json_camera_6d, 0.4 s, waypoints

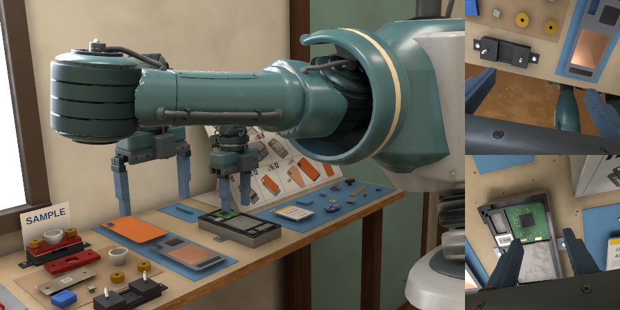R 7 107 1122, 3 99 16, 71 -13 69, 50. L -129 73 842, 4 97 24, 72 -19 67, 110. Base. Camera 415, -4 -97 -23
{"right": {"position": [0.007, 0.107, 1.122], "rotation": [-0.698, -0.090, 0.710, 0.715, -0.134, 0.686], "gripper": 0.050}, "left": {"position": [-0.129, 0.073, 0.842], "rotation": [-0.694, -0.144, 0.705, 0.719, -0.190, 0.669], "gripper": 0.110}, "base": [0.000, 0.000, 0.000]}

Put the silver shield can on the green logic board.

{"right": {"position": [0.144, 0.080, 1.171], "rotation": [-0.762, -0.099, 0.640, 0.646, -0.168, 0.744], "gripper": 0.027}, "left": {"position": [-0.129, 0.073, 0.842], "rotation": [-0.694, -0.144, 0.705, 0.719, -0.190, 0.669], "gripper": 0.110}, "base": [0.000, 0.000, 0.000]}
